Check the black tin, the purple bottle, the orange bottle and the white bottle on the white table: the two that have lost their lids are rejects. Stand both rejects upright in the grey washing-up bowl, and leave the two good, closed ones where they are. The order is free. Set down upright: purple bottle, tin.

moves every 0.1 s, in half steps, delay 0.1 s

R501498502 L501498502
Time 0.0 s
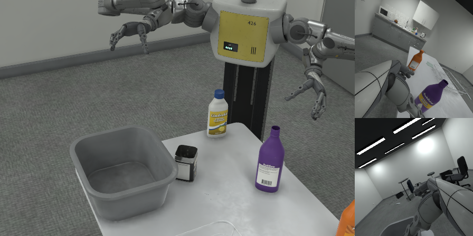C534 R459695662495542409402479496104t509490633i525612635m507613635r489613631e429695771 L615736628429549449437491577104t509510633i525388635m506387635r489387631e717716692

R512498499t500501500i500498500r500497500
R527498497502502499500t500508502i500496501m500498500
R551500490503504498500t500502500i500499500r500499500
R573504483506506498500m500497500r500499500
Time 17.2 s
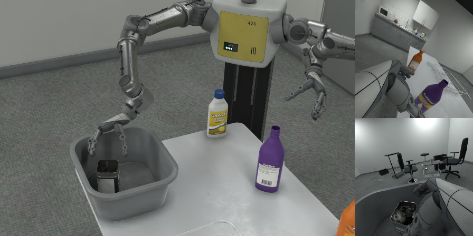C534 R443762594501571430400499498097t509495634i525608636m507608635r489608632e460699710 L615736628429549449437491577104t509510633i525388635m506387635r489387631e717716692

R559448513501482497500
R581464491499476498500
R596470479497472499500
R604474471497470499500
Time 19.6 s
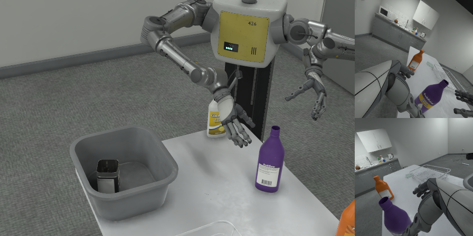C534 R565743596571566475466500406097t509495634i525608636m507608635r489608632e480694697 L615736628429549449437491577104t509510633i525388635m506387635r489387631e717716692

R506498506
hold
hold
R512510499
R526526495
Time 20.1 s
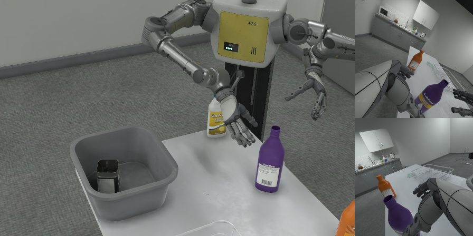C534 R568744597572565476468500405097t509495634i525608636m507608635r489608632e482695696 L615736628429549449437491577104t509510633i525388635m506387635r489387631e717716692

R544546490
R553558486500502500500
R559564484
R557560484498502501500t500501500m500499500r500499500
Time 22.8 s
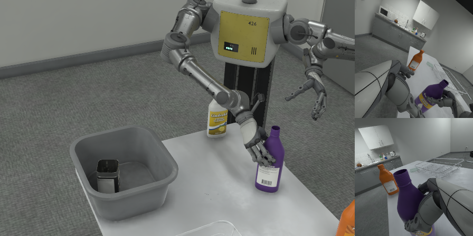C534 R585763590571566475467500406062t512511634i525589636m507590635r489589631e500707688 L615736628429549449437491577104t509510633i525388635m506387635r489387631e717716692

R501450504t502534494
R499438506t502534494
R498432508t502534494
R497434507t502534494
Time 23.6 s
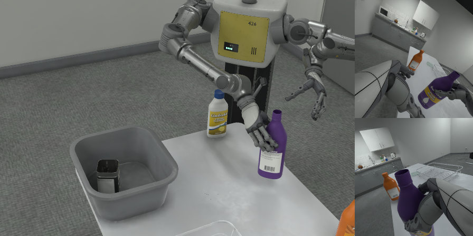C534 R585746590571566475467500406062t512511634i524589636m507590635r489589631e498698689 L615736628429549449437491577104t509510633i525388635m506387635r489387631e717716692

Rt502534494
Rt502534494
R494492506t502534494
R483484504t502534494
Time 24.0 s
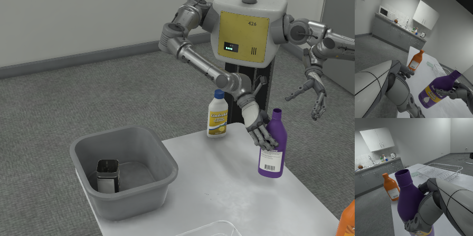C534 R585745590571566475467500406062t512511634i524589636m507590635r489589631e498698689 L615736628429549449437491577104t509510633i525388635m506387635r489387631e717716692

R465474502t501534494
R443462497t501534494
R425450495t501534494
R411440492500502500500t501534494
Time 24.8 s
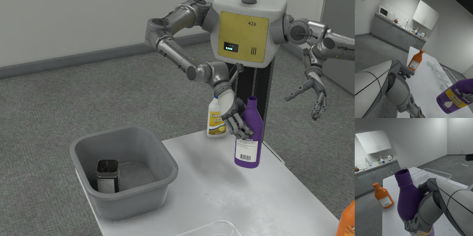C534 R560731587570566473464500407062t512511634i524589636m507590635r489589631e483694695 L615736628429549449437491577104t509510633i525388635m506387635r489387631e717716692

R396444493500510500500t501534493
R392452490500512500500t501534493
R392456490498514501500t501534494
R390464490498514501500t501534494
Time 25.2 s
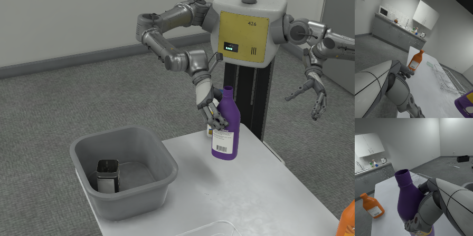C534 R539720584568566468457500410062t512511634i524589636m507590635r489589631e474692701 L615736628429549449437491577104t509510633i525388635m506387635r489387631e717716692

R388468491500514500500t501534494
R388476491500514500500t501534494
R388478491500514500500t501534493
R388486491500514500500t501534494
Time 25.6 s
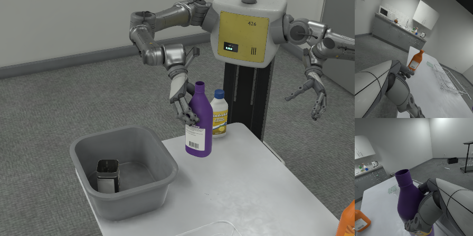C534 R517715581564566461448500414062t512511634i524589636m507590635r489589631e468692705 L615736628429549449437491577104t509510633i525388635m506387635r489387631e717716692

R385492490500514500500t501534494
R385502490498514501500t501534494
R390514490498514501500t500534493
R398536491500514500500t500534493
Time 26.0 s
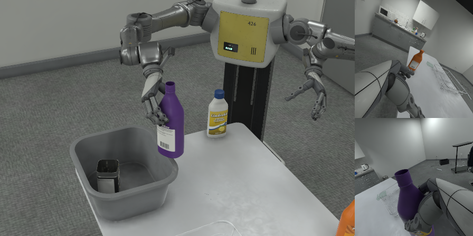C534 R493714578560566456441500420062t512511634i524589636m507590635r489589631e464695707 L615736628429549449437491577104t509510633i525388635m506387635r489387631e717716692

R409556494500512500500t500534493
R430578496498510501500t500534494
R448592498498510501500t500533494
R469602501t500533494
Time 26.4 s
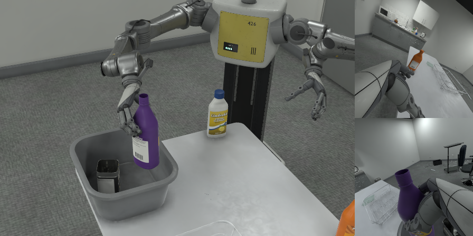C534 R474726576556567451434500425062t512511634i524589636m507590635r489589631e463703707 L615736628429549449437491577104t509510633i525388635m506387635r489387631e717716692

R485604503t500533494
R495598503t500533494i499485498
R499588506t500533494r501495499
R502566506t500533494
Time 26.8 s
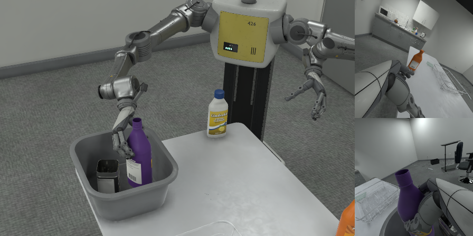C534 R470748575555567450433500426062t512511634i524589636m507590635r489589632e464716707 L615736628429549449437491577104t509510633i525388635m506387635r489387631e717716692

R500550507t500533494
R499530506t500533494
R502522506t500533494
R501508504500502500500t500533494
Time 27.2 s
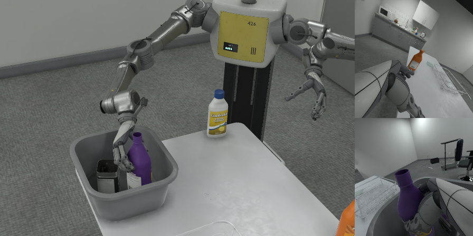C534 R470761575555567450432500426062t512511634i524589635m507590635r489589631e466724706 L615736628429549449437491577104t509510633i525388635m506387635r489387631e717716692

R500500507t500533494
Rt500532494m499487498
R499500506t500532494
R501504504t499525496i500489499m499490498r500497500
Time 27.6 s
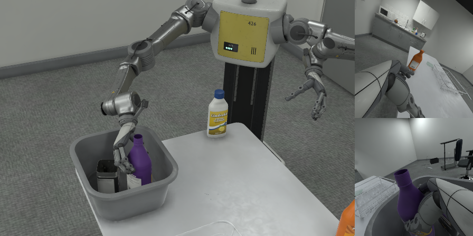C534 R470762575555566449432500427062t512511634i525589635m507590635r489589631e467725706 L615736628429549449437491577104t509510633i525388635m506387635r489387631e717716692

Rt500508500i500496500m500497500r500499500
Rt500499500i499500500m501500500r500501500
Ri499500500m500501500
Ri500501500r500501500
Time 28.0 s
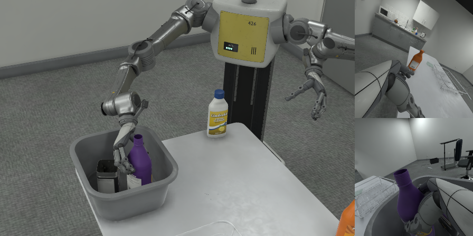C534 R470762575554567449432500427066t512509634i524590636m507592636r490590631e467725706 L615736628429549449437491577104t509510633i525388635m506387635r489387631e717716692

Rt500499500i500501500m500501500r500501500
Rt500498500i500503500m500503500r500503500
Rt499494500i500507500m500507500r500506500
R501496504t499492500i500509500m499509500r500509500
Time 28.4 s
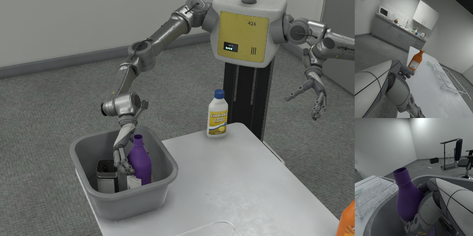C534 R470763575554567449432500427070t512507634i525593636m507594636r489593631e467725706 L615736628429549449437491577104t509510633i525388635m506387635r489387631e717716692

Rr499507500
Rt500498500m500502500
hold
R499494506t500498500i500503500m500502500r500504500
R492482513t499496500i500505500m500504500r500506500
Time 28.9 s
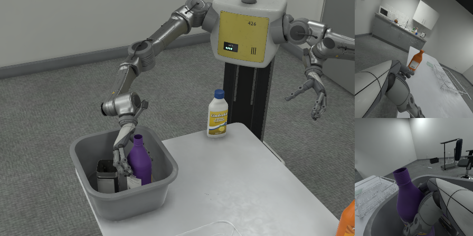C534 R470763575554567449432500427084t510501634i525601636m507601636r489601631e467725706 L615736628429549449437491577104t509510633i525388635m506387635r489387631e717716692

R481466522
R464444536r500502500
R455428545
R452416554500504500500
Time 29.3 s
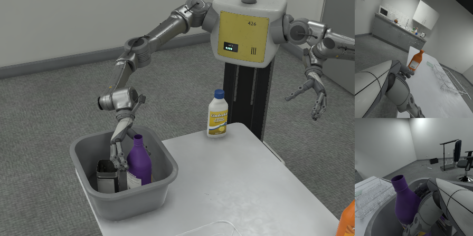C534 R466757578554567449432500427093t510497634i525606636m507605636r489606631e461721710 L615736628429549449437491577104t509510633i525388635m506387635r489387631e717716692

R456414561500508500500t500498500i500502500m500503500r500502500e440430555
R464410568500512500500t499494500i500506500m500506500r500506500e442416561 Le498506497
R471414572502514499500t499494499i500506499m500507500r500506500e451410564
R480418574502514499500r500504500e460416563
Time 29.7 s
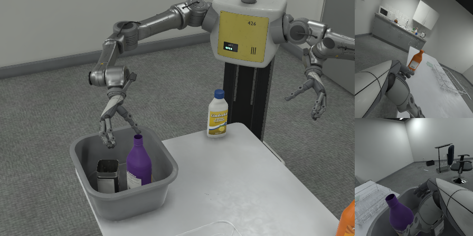C534 R457740590551566445428499431099t509494634i525609635m507608636r489609631e448707722 L615736628429549449437491577104t509510633i525388635m506387635r489387631e718716692

R485426570502512499500i500501500
R491438554500508500500t500499500
R493460541503504501500
R497478521503502501500
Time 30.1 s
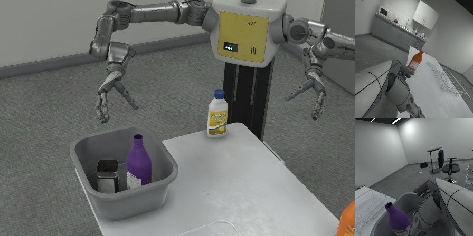C534 R454726603546566441421499438104t509490633i525613635m507613636r489613631e441691735 L615735628429549449437491577104t509510633i525388635m506387635r489387631e717716692

hold
hold
hold
hold
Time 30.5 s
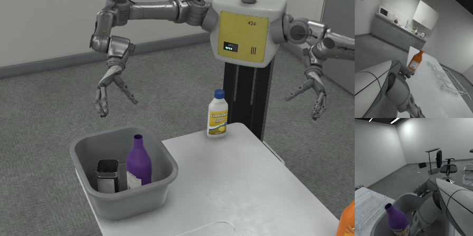C534 R453723605545567441421500439104t509490633i525612635m507613636r489613631e441689737 L615736628429549449437491577104t509510633i525388635m506387635r489387631e717716692

hold
R502498503
R504498502
hold
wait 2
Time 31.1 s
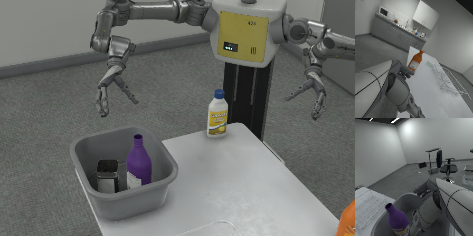C534 R454723605545567441421500439104t509490633i525612635m507613636r489613631e441689737 L615736628429549449437491577104t509510633i525388635m506387635r489387631e717716692

hold
hold
hold
hold
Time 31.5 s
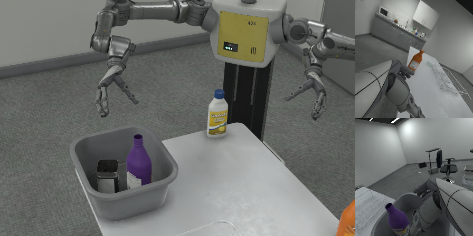C534 R454723605545567441421500439104t509490633i525612635m507613636r489613631e441689737 L615736628429549449437491577104t509510633i525388635m506387635r489387631e717716692

hold
hold
hold
hold
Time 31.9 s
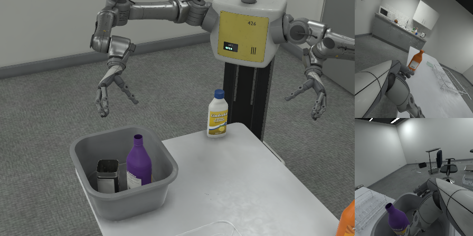C534 R454723605545567441421500439104t509490633i525612635m507613636r489613631e441689737 L615736628429549449437491577104t509510633i525388635m506387635r489387631e717716692

done
